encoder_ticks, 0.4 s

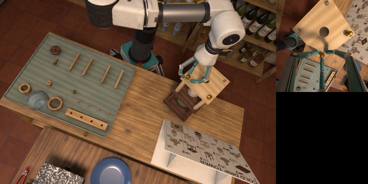R joints 97 50 -89 114 96 -95 122, 537 -207 323, 0 -2 -100, 54 -84 1, 30, tips 0 -21 200, 19 11 199, -18 11 199. Torso joints 447. Base. Camera 709 -683 1037, -27 31 -91, 50 85 15
3148,2614,1039,3347,3137,967,3433,30,0,-21,200,19,11,199,-18,11,199,447,0,0,2048

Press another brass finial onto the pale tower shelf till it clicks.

3186,2642,1053,3338,3174,934,3429,29,0,-21,200,18,11,199,-18,11,199,448,0,0,2048
